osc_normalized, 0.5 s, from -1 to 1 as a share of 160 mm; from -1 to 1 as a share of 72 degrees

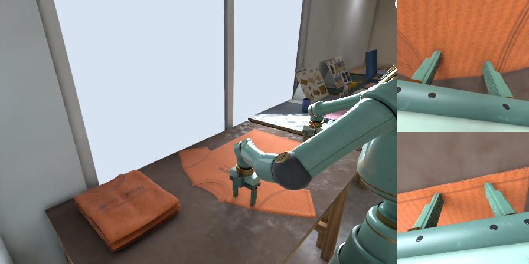R 435 -306 15, 0 -1 -100, -100 -1 0, 71. L 437 303 15, 0 0 -100, -100 -1 0, 71. Base. Camera -24 945 632, 68 -62 -39, -69 -73 -5

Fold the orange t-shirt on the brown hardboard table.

[-0.001, 0.000, -0.021, -0.001, -0.001, -0.006, -0.18, 0.003, -0.001, -0.019, 0.000, 0.000, 0.000, -0.18, 0.000, 0.000, 0.000]
